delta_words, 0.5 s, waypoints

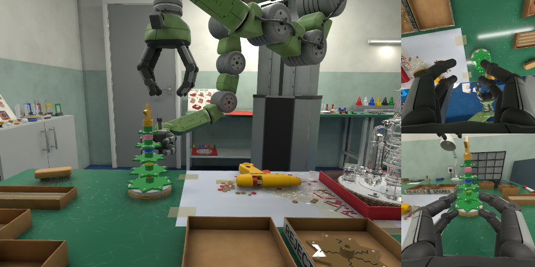R -137 181 744, 4 0 -100, -100 1 -4, 40, tips 18 -28 147, 18 28 146, -18 28 146, -18 -28 147. L -69 3 542, -1 100 0, -99 -1 17, 44, tips 19 30 146, 18 -30 147, -18 -30 146, -18 30 147. Base. Camera 270, 0 18 98, 100 -1 0

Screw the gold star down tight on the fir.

done
